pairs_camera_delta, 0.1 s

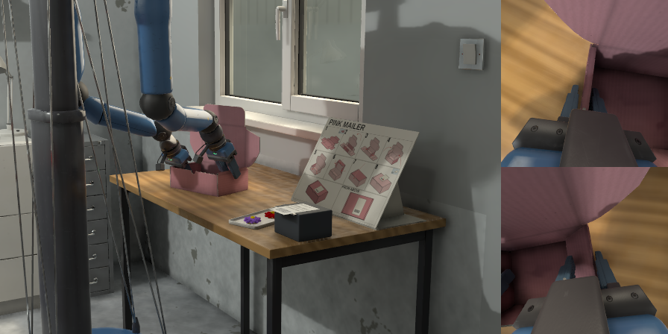R -66 20 2535, 35 75 55, 75 13 -65, 40. L -228 34 2677, 35 71 61, 74 18 -64, 24. Base. Camera 1312, 0 -98 -18

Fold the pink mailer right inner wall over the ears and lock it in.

R: position x=+3 y=+16 z=+3 rotation rx=-0.3 ry=+0.0 rz=+0.4 grip=-11 | L: position x=-2 y=+12 z=+8 rotation rx=+2.1 ry=-0.7 rz=-1.2 | base forward=+0 left=+0 turn_left=+0.0
